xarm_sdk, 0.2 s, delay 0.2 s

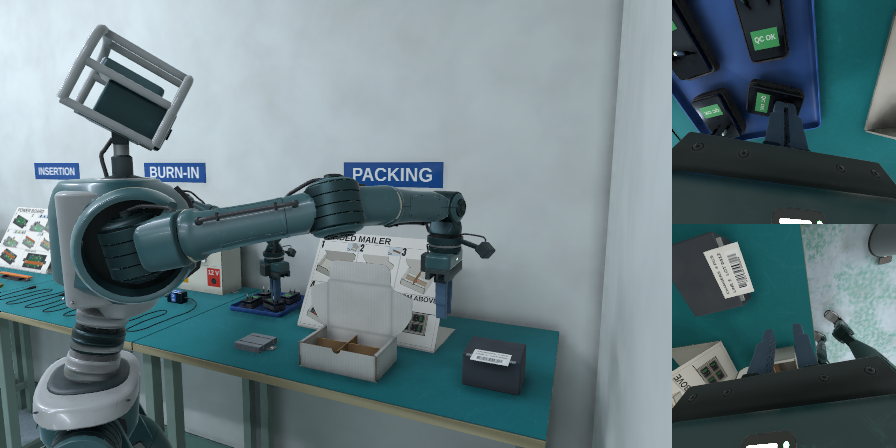R 612 -230 190, 0 0 -100, -75 -66 0, 24. L 443 460 49, 2 0 -100, 31 -95 1, 3. Base. Camera 67 -1016 493, 37 92 -14, 93 -37 -1
right.set_servo_cartesian([612.0, -229.7, 189.9, -179.8, -0.2, -48.8])
right.set_gripper_position(189)
left.set_servo_cartesian([442.6, 460.2, 48.9, 179.3, -1.2, 18.2])
left.set_gripper_position(24)
base.move(0.0, 0.0, 0.0)

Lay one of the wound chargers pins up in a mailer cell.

right.set_servo_cartesian([612.0, -229.6, 189.9, -179.8, -0.1, -48.8])
left.set_servo_cartesian([442.0, 460.1, 89.5, 179.2, -1.2, 18.2])
left.set_gripper_position(2)
base.move(-0.1, 0.0, 0.0)
